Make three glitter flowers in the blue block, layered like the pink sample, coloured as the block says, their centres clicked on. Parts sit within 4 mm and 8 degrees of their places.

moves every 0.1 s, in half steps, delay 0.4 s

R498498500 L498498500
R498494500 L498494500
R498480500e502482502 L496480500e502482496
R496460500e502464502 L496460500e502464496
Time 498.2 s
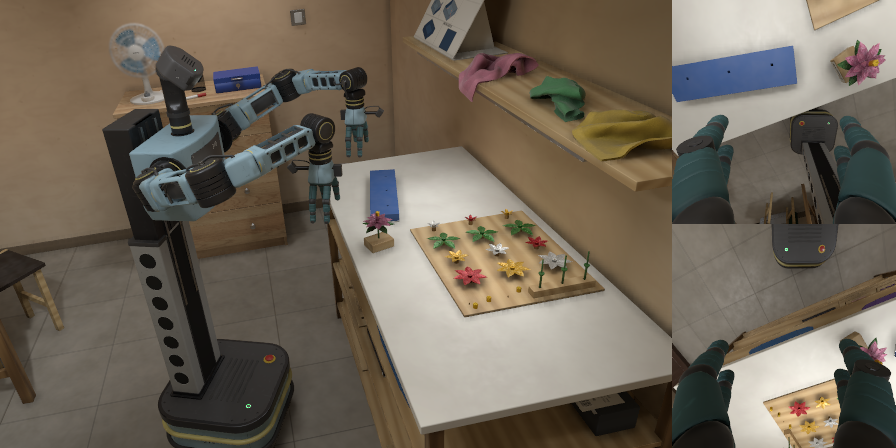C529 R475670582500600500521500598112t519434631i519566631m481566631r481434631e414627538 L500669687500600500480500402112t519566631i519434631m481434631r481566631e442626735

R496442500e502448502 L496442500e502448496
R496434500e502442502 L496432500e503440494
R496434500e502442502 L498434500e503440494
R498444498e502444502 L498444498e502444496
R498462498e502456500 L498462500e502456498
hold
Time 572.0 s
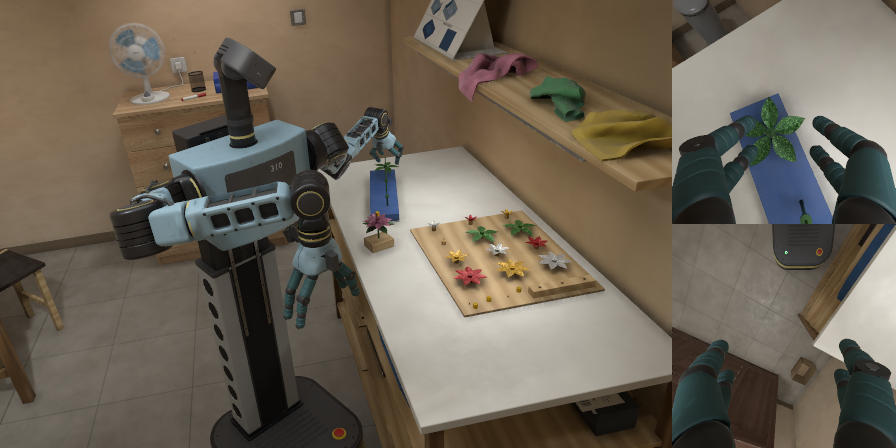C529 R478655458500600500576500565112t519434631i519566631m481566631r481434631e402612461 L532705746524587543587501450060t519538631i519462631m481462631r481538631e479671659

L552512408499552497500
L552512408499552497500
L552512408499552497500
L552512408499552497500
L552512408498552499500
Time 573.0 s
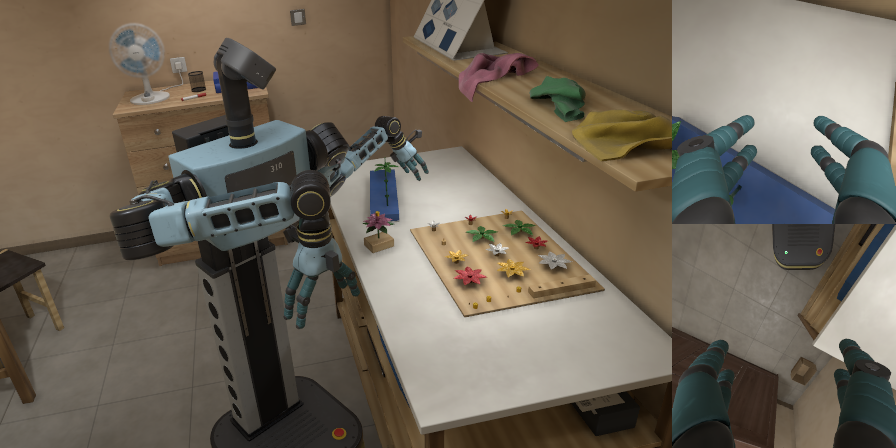C529 R478655458500600500576500565112t519434631i519566631m481566631r481434631e402612461 L552707712545587521539501408061t519538631i519461631m481461631r481539631e474681651

L550512407497552496500
L550512407497552496500
L549512408499552497500
L548510410498552499500
L548510410498552499500
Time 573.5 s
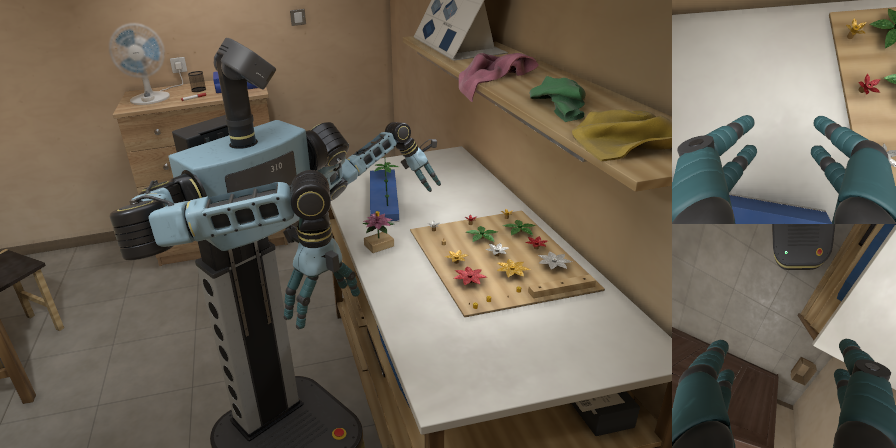C529 R478655458500600500576500565112t519434631i519566631m481566631r481434631e402612461 L564710692550586502502501400061t519538631i519461631m481461631r481539631e476683648

L548510410498552499500
L548510410499550497500
L547510409499550497500
L547510409498550499500
L546510411497550498500
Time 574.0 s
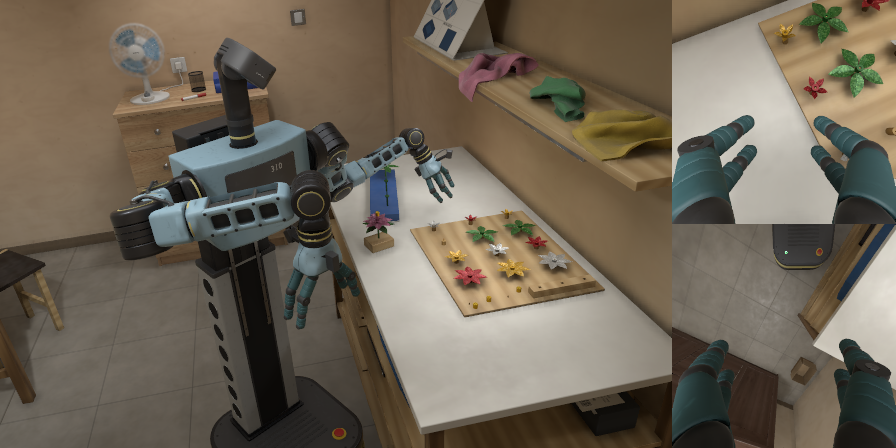C529 R478655458500600500576500565112t519434631i519566631m481566631r481434631e402612461 L574713673548586484468501405061t519538631i519461631m481461631r481539631e481683648

L546510411497550498500
L546510411498550499500
L546510411499550497500
L545508413498550499500
L543508419498548499500
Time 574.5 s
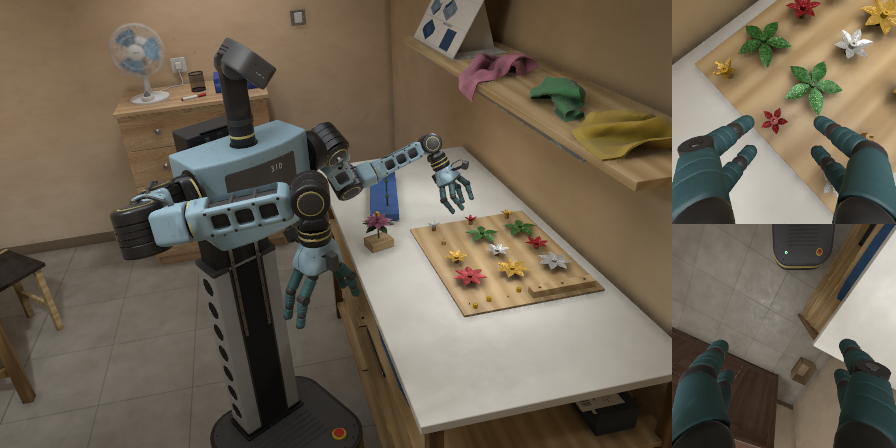C529 R478655458500600500576500565112t519434631i519566631m481566631r481434631e402612461 L583715657542586470441500419061t519538631i519461631m481461631r481539631e488683648

L535506435498538499500
L525504452499528497500
L511500472499516497500
hold
hold
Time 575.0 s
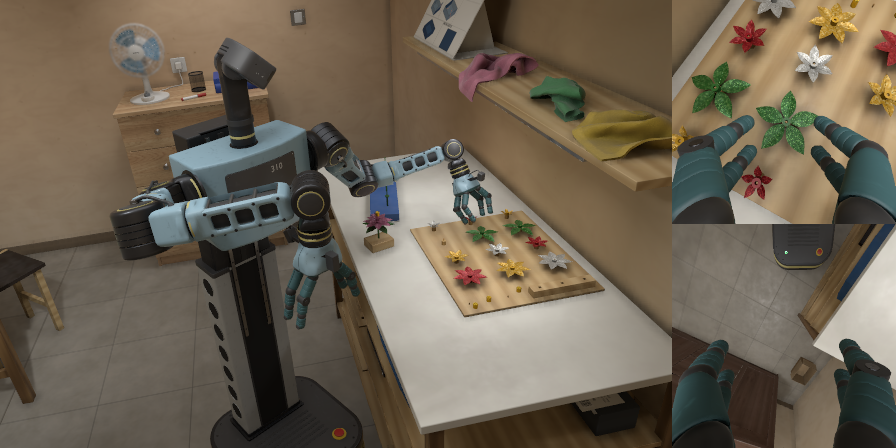C529 R478655458500600500576500565112t519434631i519566631m481566631r481434631e402612460 L592718640529585457417500444061t519538631i519461631m481461631r481539631e500680646

L498498499
hold
hold
hold
hold
hold
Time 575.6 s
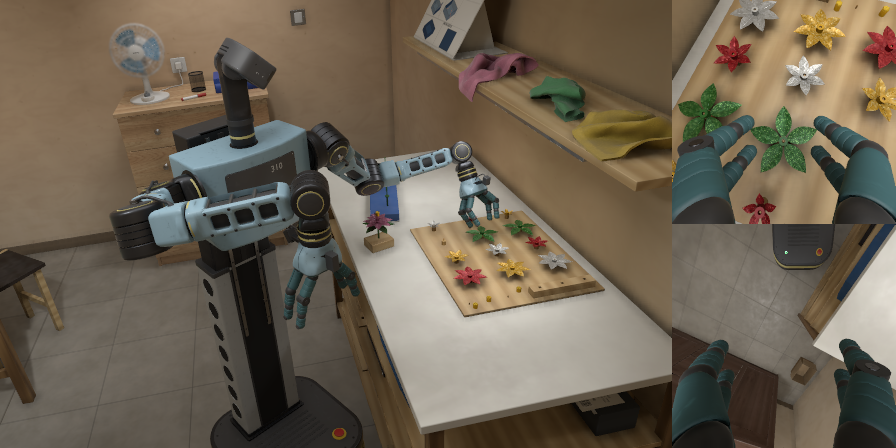C529 R478655458500600500576500565112t519434631i519566631m481566631r481434631e402612460 L594718635526585454412500452061t519538631i519461631m481461631r481539631e505679645

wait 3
L497516501
L497532501
L497546501499500502500
L497548501
L497536501500500500500
L497524501t500494500i500506500m500506500r500494500
Lt500488500i500512500m500512500r500488500
L497504501t500488500i500512500m500512500r500488500
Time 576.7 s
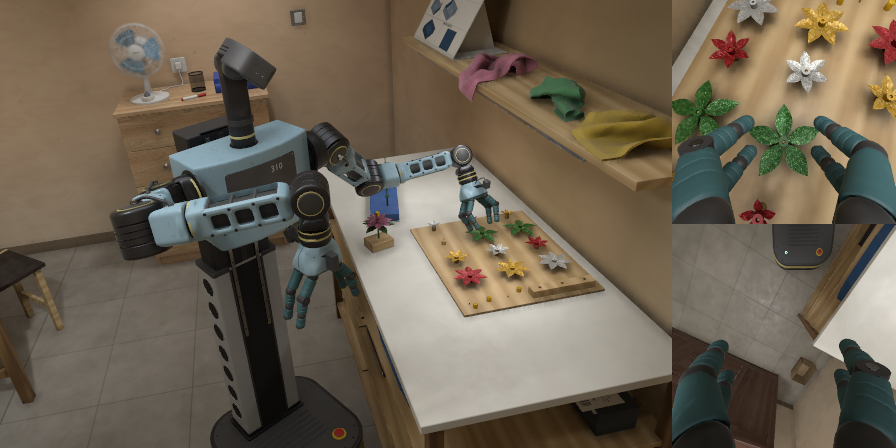C529 R478655458500600500576500565112t519434631i519566631m481566631r481434631e402612460 L594723635526585453412500452061t519538631i519461631m481461631r481539631e505680644

Lt500498500i500504500m500504500r500496500
Lt500501500i500501500m500502500r500498500
Lm500502499
hold
hold
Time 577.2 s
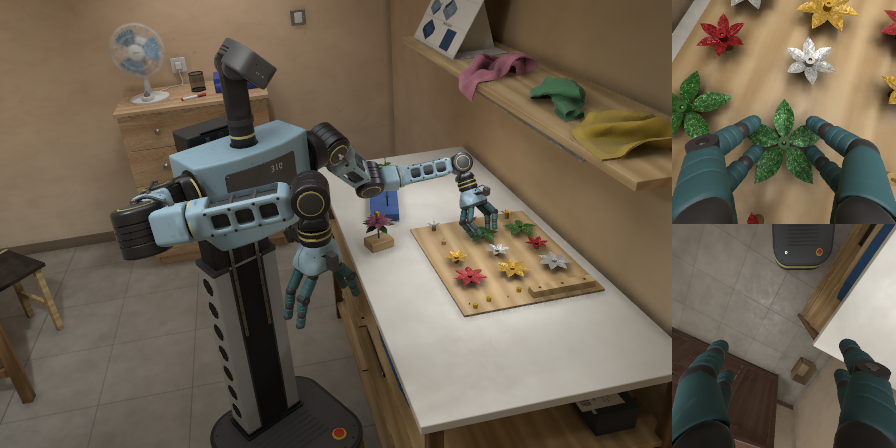C529 R478655458500600500576500565112t519434631i519566631m481566631r481434631e402612460 L594727635526585453412500452040t519527631i519472631m481470631r481530631e505681643

hold
hold
hold
L497490501
L497480501m500502500e500492509
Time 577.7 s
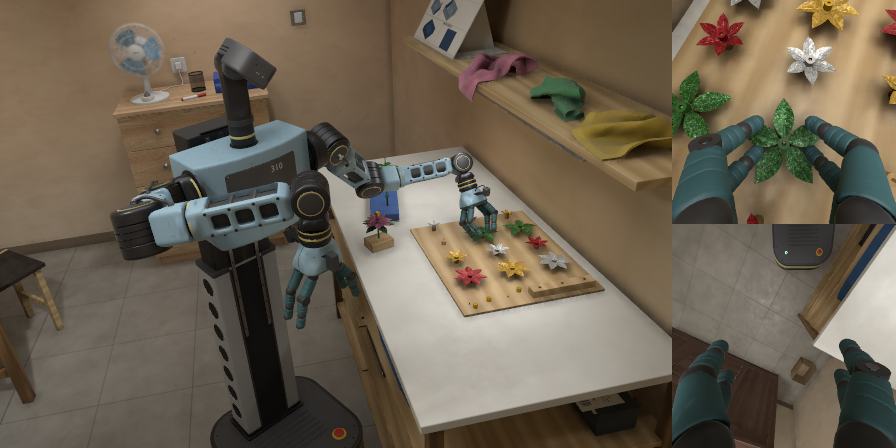C529 R478655458500600500576500565112t519434631i519566631m481566631r481434631e402612460 L594727635526585453412500452042t519529631i519471631m481469631r481531631e505681643

L497470501
L497468501
L497476501
L498486499
hold
hold
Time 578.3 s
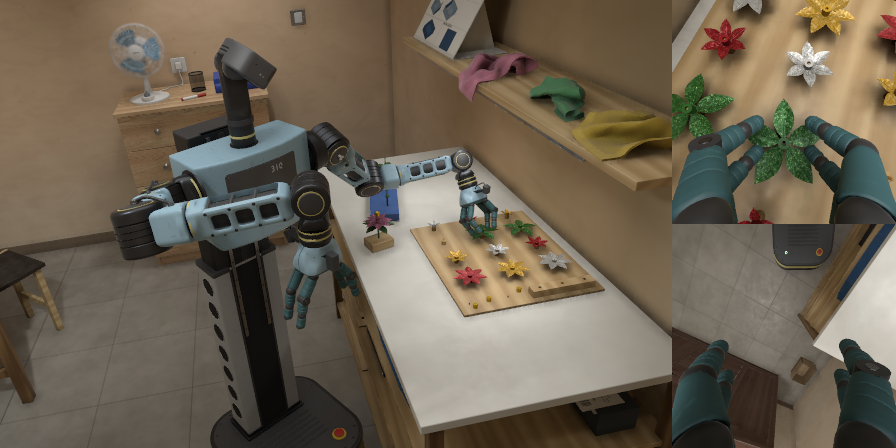C529 R478655458500600500576500565112t519434631i519566631m481566631r481434631e402612460 L594724635526585453412500452042t519529631i519471631m481469631r481531631e505679645

hold
hold
hold
hold
L497496501
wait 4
L480492516500494500500
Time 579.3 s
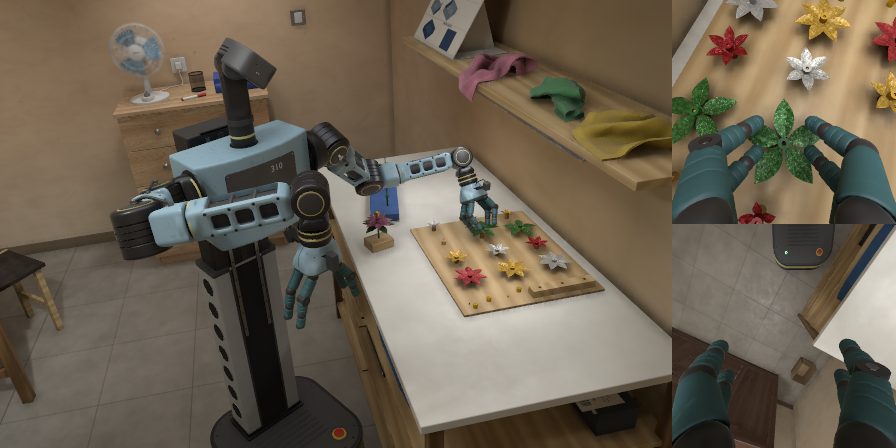C529 R478655458500600500576500565112t519434631i519566631m481566631r481434631e402612460 L594723635526585453412500452042t519529631i519471631m481469631r481531631e505679645

L459484536500488500500
L435472562500480500500
L415464581500474500500
L404460593500470500500
L397458601500466500500
L396458602500466500500
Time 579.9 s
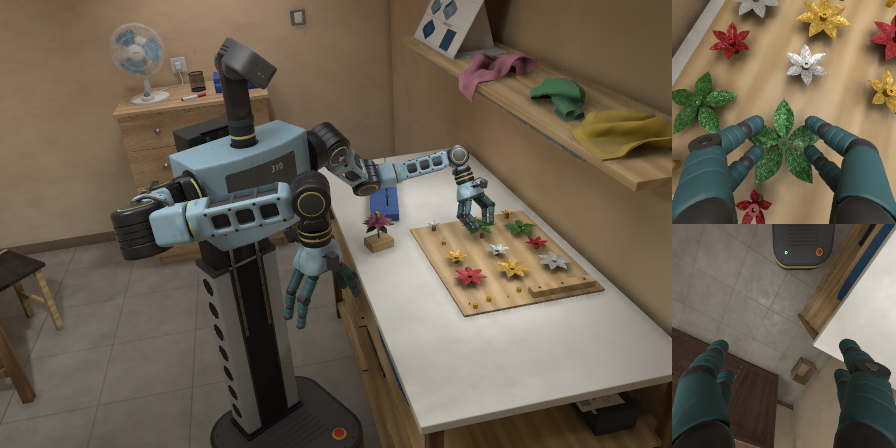C529 R478655458500600500576500565112t519434631i519566631m481566631r481434631e402612460 L590721639528585455415500447042t519529631i519471631m481469631r481531631e500680647

L395458601500466500500
L395458601500466500500
L395456601500466500500
L396456602499466502500
L396456602499466502500
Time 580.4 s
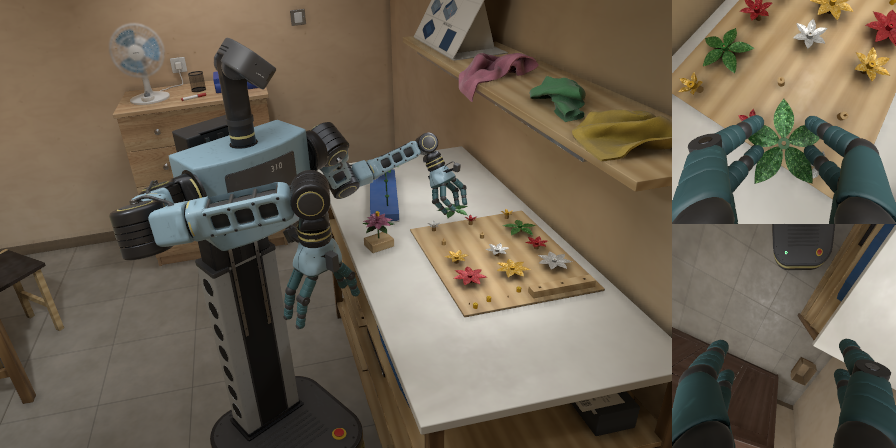C529 R478655458500600500576500565112t519434631i519566631m481566631r481434631e402612461 L571713658538584462428500430042t519529631i519471631m481469631r481531631e482682650

L396458602499466502500
L395460601502466501500
L394464603502466501500
L394472603502466501500
L393482605500466500500
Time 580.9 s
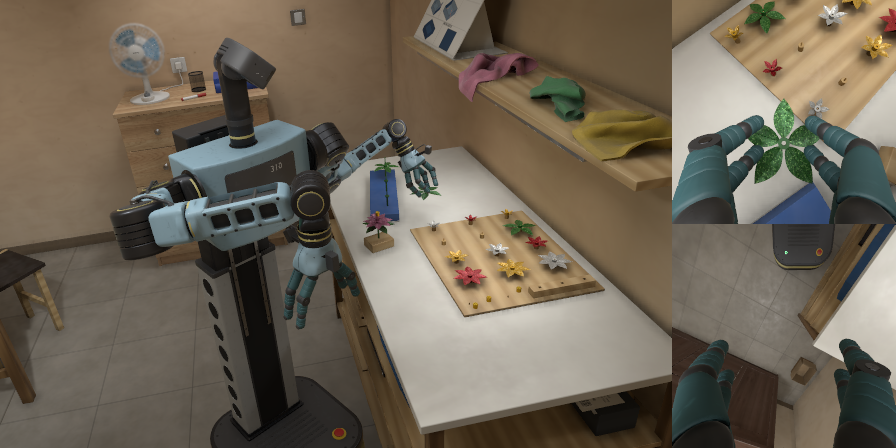C529 R478655458500600500576500565112t519434631i519566631m481566631r481434631e402612461 L552704678545584471446500416042t519529631i519471631m481469631r481531631e468680650

L391492604500464500500
L391496604500464500500
L391500604500464500500
L394506603502466501500
L399512597502466501500
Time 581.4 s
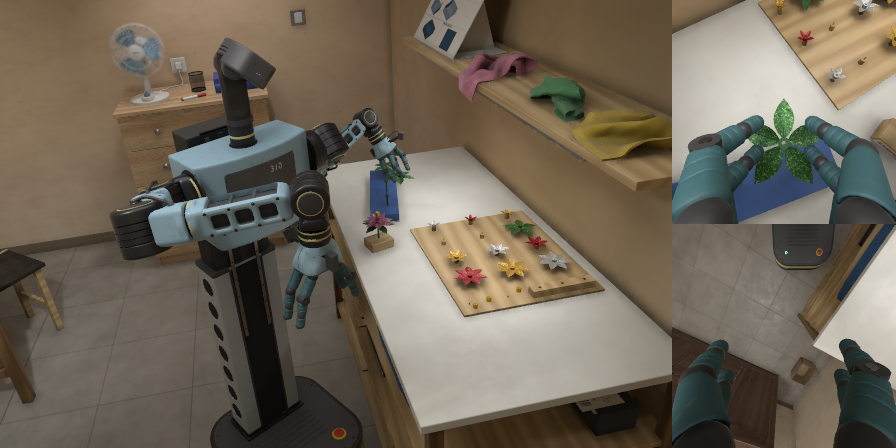C529 R478655458500600500576500565112t519434631i519566631m481566631r481434631e402612461 L533700697550584481465500406042t519529631i519471631m481469631r481531631e460676651

L418516580502472501500
L437514559502478501500
L463510534
L481504517
hold
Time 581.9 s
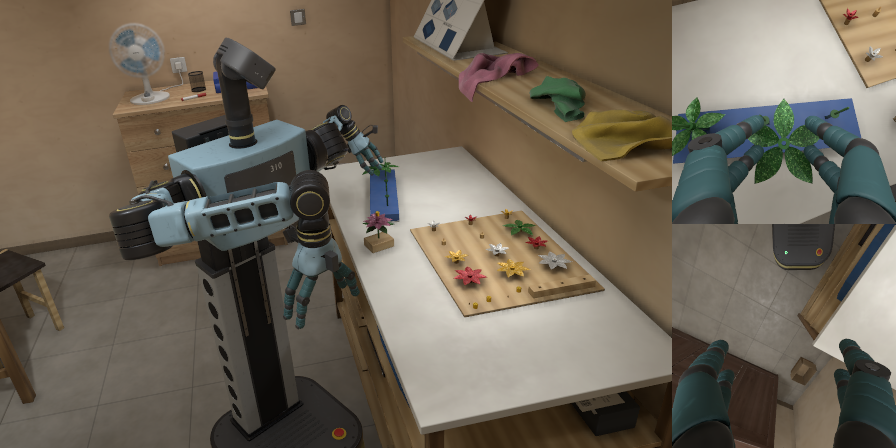C529 R478655458500600500576500565112t519434631i519566631m481566631r481434631e402612461 L512701718553584494489500401042t519529631i519471631m481469631r481531631e453671653

hold
hold
hold
hold
L498500499
hold
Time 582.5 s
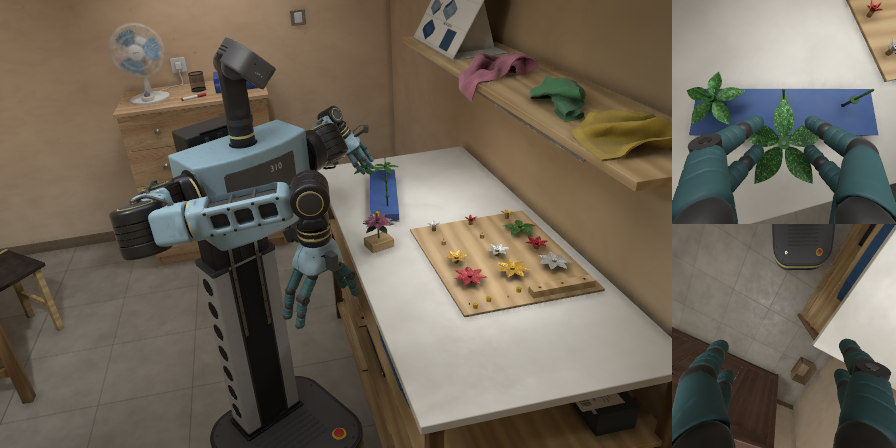C529 R478655458500600500576500565112t519434631i519566631m481566631r481434631e402612461 L507702723553585497495500400042t519529631i519471631m481469631r481531631e453669654

hold
hold
hold
hold
L500500500
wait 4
L519500499
L543500497498500499500
L574500496
L590500495
L585500495500500500500
L566500496
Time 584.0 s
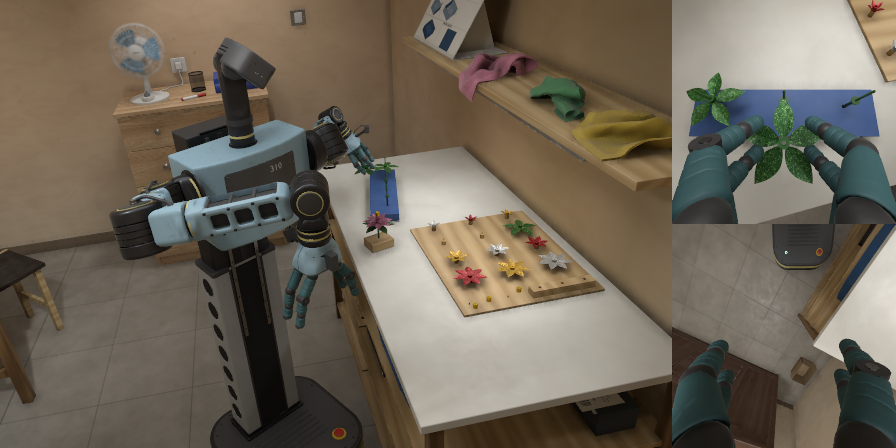C529 R478655458500600500576500565112t519434631i519566631m481566631r481434631e402612461 L510702723553585497495500400042t519529631i519471631m481469631r481531631e454670654

L539500499
L517502498
L504504500
L500506500
L498508499
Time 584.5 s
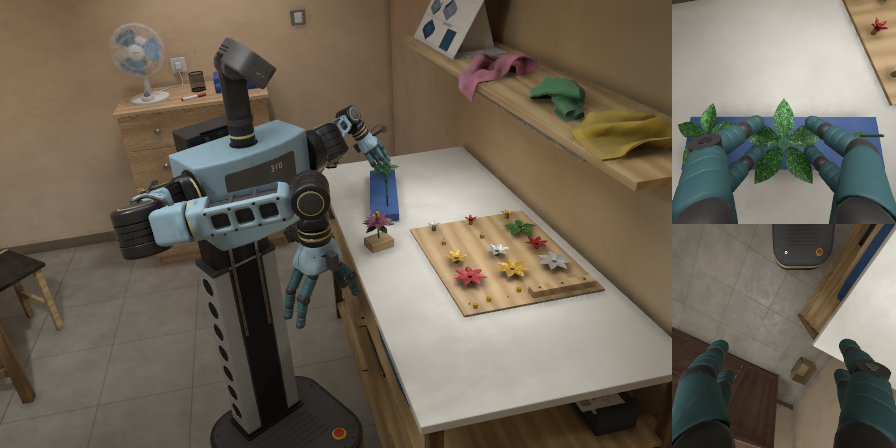C529 R478655458500600500576500565112t519434631i519566631m481566631r481434631e402612461 L524703722553585497495500400042t519529631i519471631m481469631r481531631e460670656

L498508499
L498512499
L497516501
L498526499
L498534499
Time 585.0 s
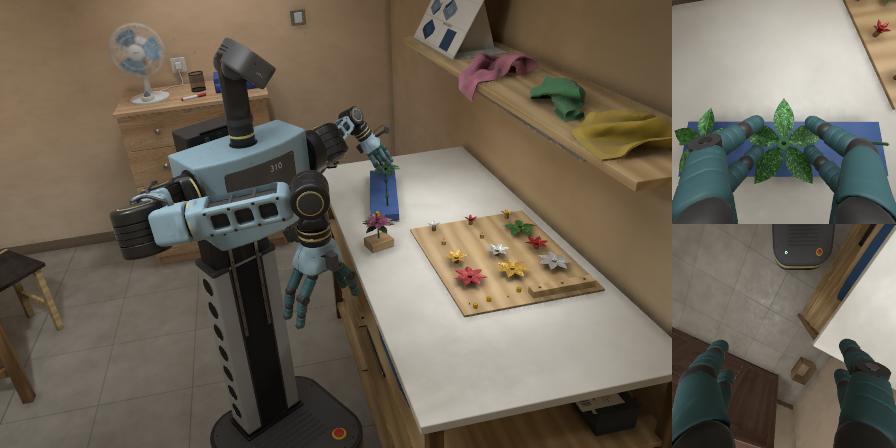C529 R478655458500600500576500565112t519434631i519566631m481566631r481434631e402612461 L525704722553585497495500400042t519529631i519471631m481469631r481531631e462670657

L498540499
L498542499
L498536499
L498526499
hold
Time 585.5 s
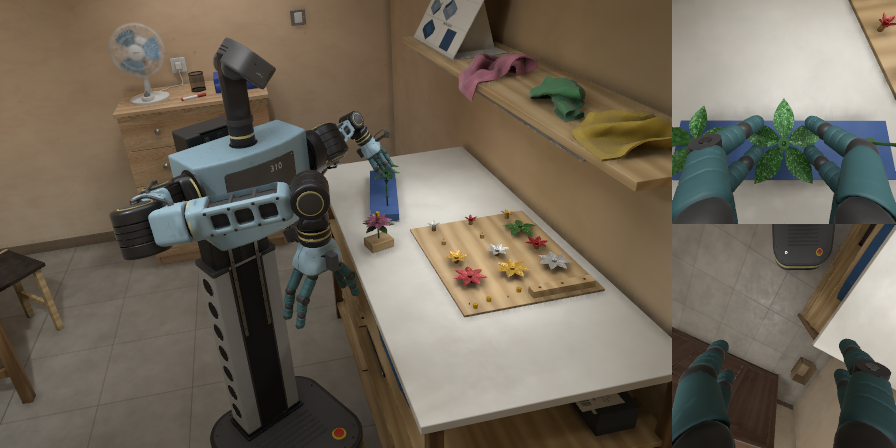C529 R478655458500600500576500565112t519434631i519566631m481566631r481434631e402612461 L525708722553585497495500400042t519529631i519471631m481469631r481531631e462671656

L498506499
hold
hold
hold
hold
